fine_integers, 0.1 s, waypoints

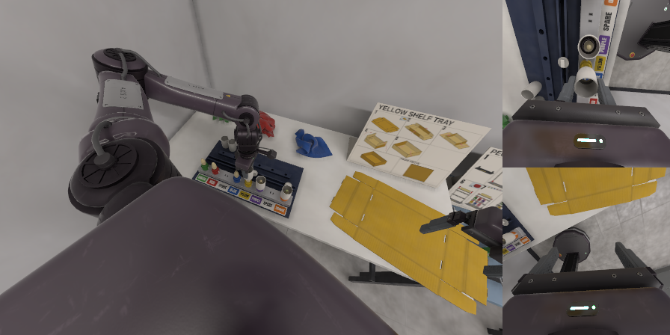R 452 -239 1140, 0 0 -100, 0 -100 0, 110. L 356 310 958, -1 0 -100, -93 -36 1, 40. Base. Head 44 57. Camera 106 49 1542, 39 38 -84, 69 -72 0
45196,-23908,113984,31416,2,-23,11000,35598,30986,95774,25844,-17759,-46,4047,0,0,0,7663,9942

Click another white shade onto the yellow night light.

45231,-23874,113974,31420,0,-12,11000,35587,31018,91886,25859,-17834,11,104,40,-72,-5,7640,9941
